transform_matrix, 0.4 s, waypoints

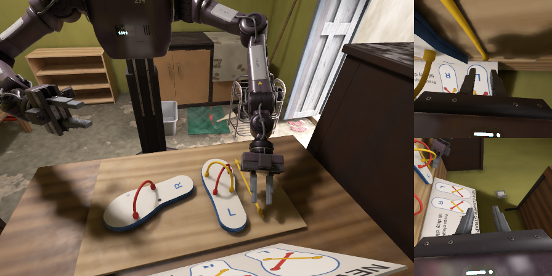R 584 -136 268, 62 78 12, -10 -7 99, 36. L 761 258 56, 78 -30 -55, 36 93 0, 28. Camera 1031 9 511, -75 25 -61, 29 96 3
right matrix: -0.778 -0.105 0.620 0.584 0.628 -0.070 0.775 -0.136 -0.038 0.992 0.121 0.268; gripper: 0.036
left matrix: -0.513 0.365 0.777 0.761 0.200 0.931 -0.305 0.258 -0.835 -0.001 -0.551 0.056; gripper: 0.028

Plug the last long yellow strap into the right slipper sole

right matrix: -0.778 -0.105 0.619 0.584 0.627 -0.068 0.776 -0.135 -0.039 0.992 0.119 0.267
left matrix: -0.514 0.364 0.777 0.762 0.198 0.932 -0.305 0.258 -0.835 -0.002 -0.551 0.055
